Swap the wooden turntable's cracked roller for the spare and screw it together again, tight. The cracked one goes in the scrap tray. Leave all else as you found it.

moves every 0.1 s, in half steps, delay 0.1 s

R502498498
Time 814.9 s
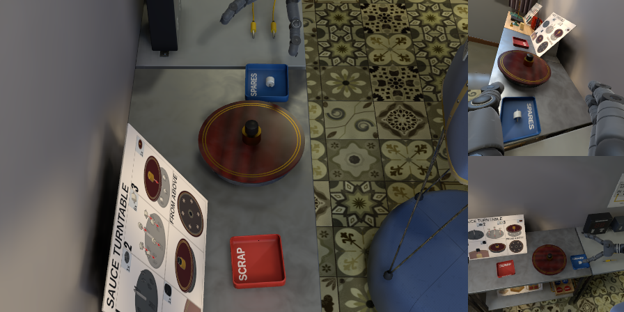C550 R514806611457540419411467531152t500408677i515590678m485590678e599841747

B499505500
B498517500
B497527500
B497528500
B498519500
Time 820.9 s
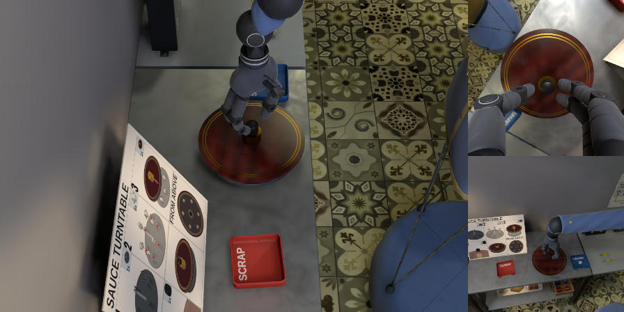C550 R508818551500600500417500444044t500466676i515533678m485533678e549702649

R502512498t500499500i500501500m500501500
R502514498
R502514498t500504500i500495500m500495500
R502510498t500505500
R502506496t500505500i500495500m500495500
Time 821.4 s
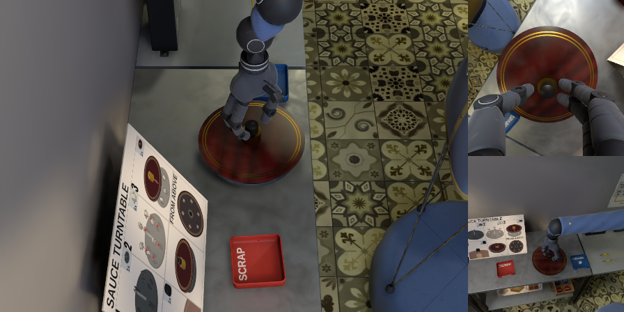C550 R508822551500600500417500445040t500468677i515530678m485530678e547705650

R502502496t500505500i500494500m500494500
Rt500505500i500494500m500494500
Rt500505500i500495500m500495500
Rt500505500i500494500m500499500
Rt500505500i500494500
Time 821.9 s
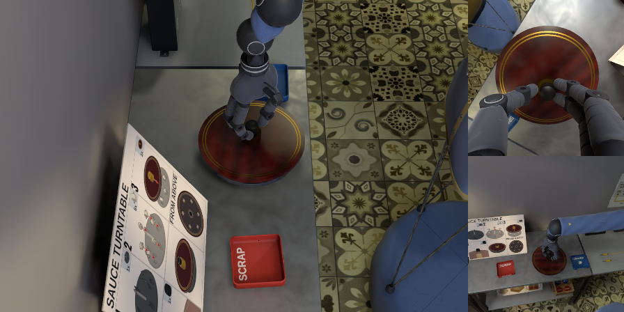C550 R508822551500600500417500445026t500475677i515523678m485525679e547705649

Rt500505500i500494500
Rt500501500i500499500m500498500
Rt500511496i500491497m500489497
Rt500521490i500483492m500480493
Rt500530485i500476489m500475490
hold
Rm500475490
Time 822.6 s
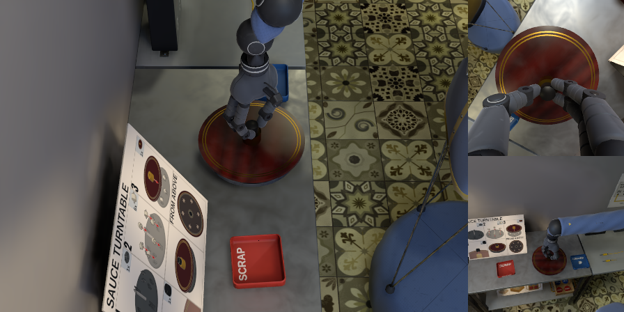C550 R508823551500600500417500445019t500479676i515518677m485523678e547705649

Ri500478491
hold
hold
R500496500500484500500
R500496500500466500500
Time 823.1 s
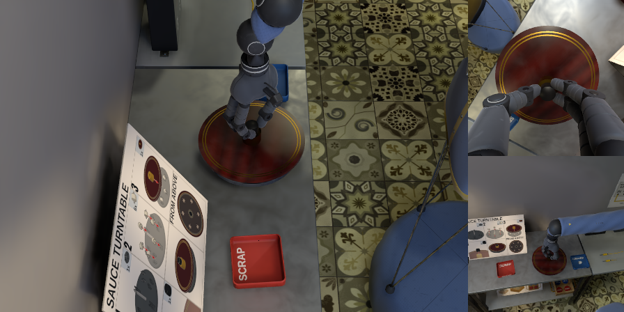C550 R508823551500600500418500443019t500479676i515518677m485523678e547705650

R500496502502446500500e511482491
R500496502500430500500
R500496502500414500500e515474490
R498496502500404502500
R498496502500400502500e520470484
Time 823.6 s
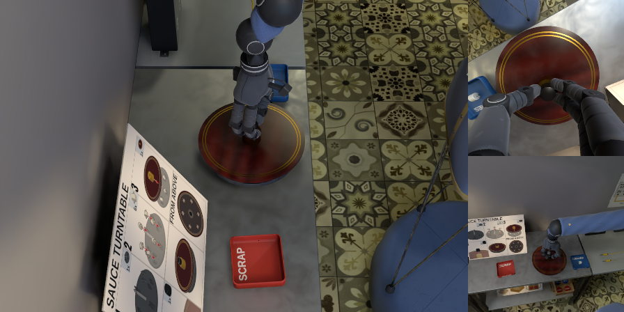C550 R508823551501600500466500406018t500479676i515517677m485523678e551699647

R496494501500402500500
R496494499500402500500e519472480
R496496499500400502500
R496496498500400502500e521472478
R494494497500400500500
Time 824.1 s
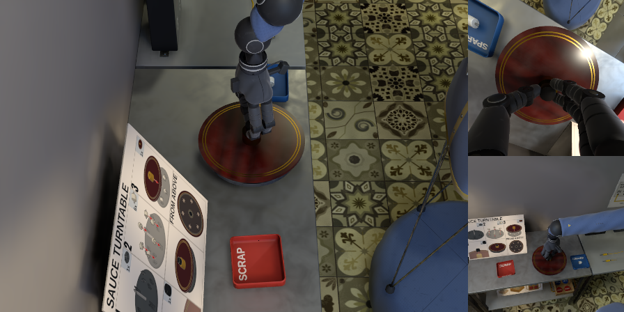C550 R507823552500600500554500416018t500479676i515517677m485523678e556691642

R495494495500400500500e522472472
R497494496500398502500
R497494494500398502500e522472471
R497494494500398500500
R499494492500398500500e524474467
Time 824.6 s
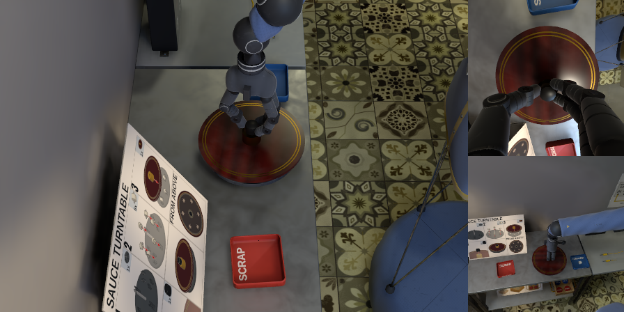C550 R506823552500600501600500495018t500480676i515517677m485523678e563683634

R499494492498396500500e527472465
R501494492498396502500e525474463
R501494492500398502500e525476463
R503494492500398500500e525478463
R503494492500398500500e525478461
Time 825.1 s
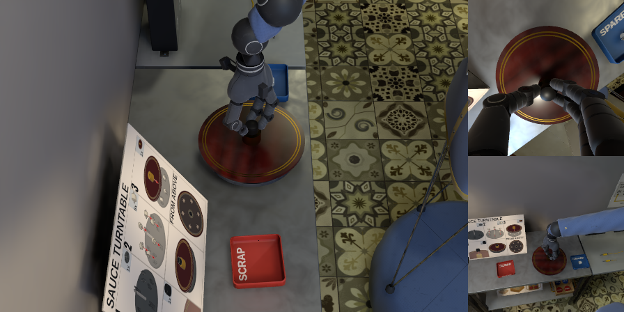C550 R506823551500600501561499579018t500480675i515517677m485523678e570676624

R505494493500396500500e525478461
R505494493500398500500e527480461
R507494495498398500500e527482461
R507494495498398500500
R506494497500398500500
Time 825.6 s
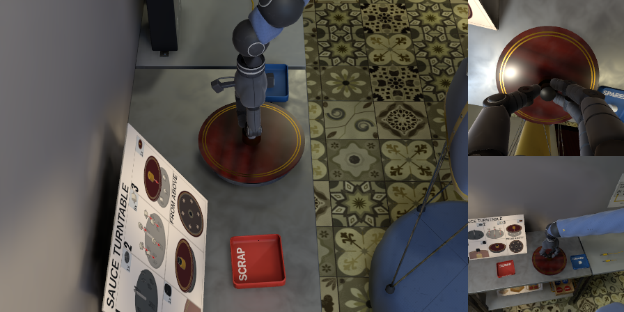C550 R506823550500600500469500595018t500480675i515517677m485523678e579670613

R506494497500404502500e513494479
R506494499500414500500e485508524
R504494499500438500500t500514494i500490496m500486495e470518547
R502492498500472500500t500499500i500499500m500499500e473516539
R502492498t500499500i500501500m500501500e483510520
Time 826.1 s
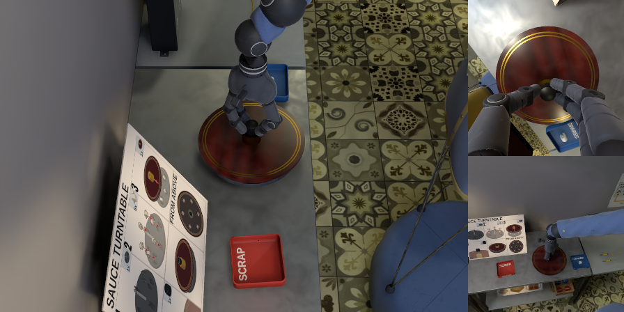C550 R507823550500600500413500549019t500479676i515517677m485524678e577671616

Rt500498500i500502500m500503500
Rt500497499i500503499m500503499
Rt500495500i500508499m500504499
Rt500495501i500509500
Rt500496501m500502500
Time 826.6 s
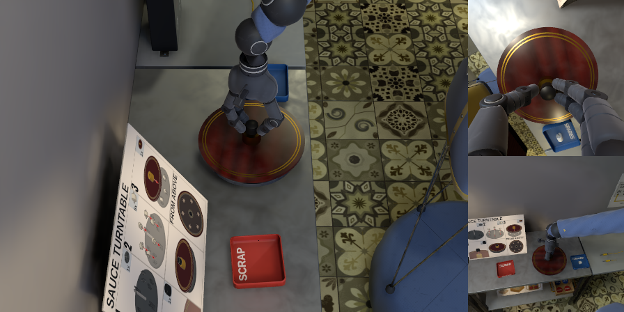C550 R507822550500600500413500549030t500474676i515523677m485529678e576671617

R502498498i500503501m500499500
R502498496
R502496496
hold
hold
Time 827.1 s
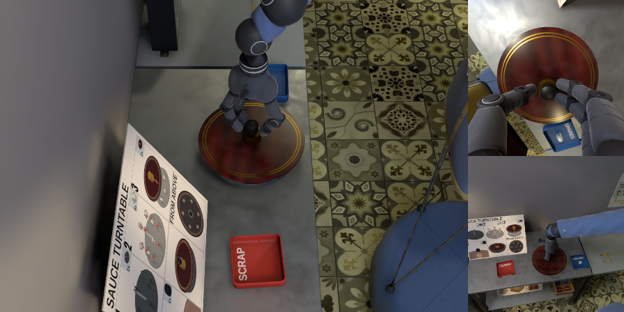C550 R507822549500600500413500549035t500471676i515528678m485529678e576671617

hold
R500500498500526500500e465526540
R500500498500554500500e438550575
R498500502500578500500
R500498500500594500500
